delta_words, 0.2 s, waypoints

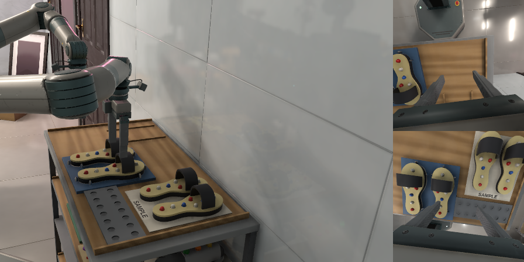R -219 555 1194, 0 100 0, 45 0 -89, 110. L -449 591 1584, 0 100 0, -50 0 87, 86. Base. Camera 726, 3 38 93, 100 -7 0

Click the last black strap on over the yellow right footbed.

done
